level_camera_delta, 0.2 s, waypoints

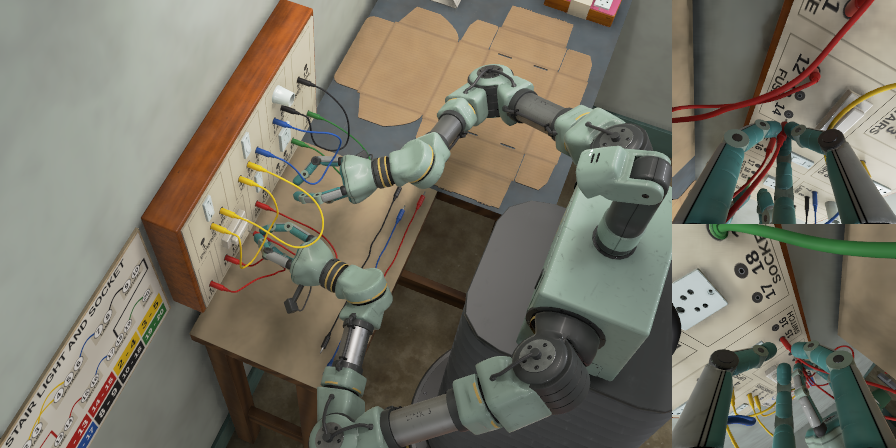R -69 1445 892, -95 30 -6, 21 48 -85, 20, tips 0 -18 146, 16 9 147, -15 9 147. L -140 1459 794, -83 12 55, -52 -56 -65, 4, tips 0 9 147, 10 -6 147, -8 -5 147. Base. Camera 1660, 0 87 49, 100 0 0

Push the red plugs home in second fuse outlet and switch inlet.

R500500500500500500501t500500500i500500500m500500500 L497501502500500500527t500473482i468519472m532519473
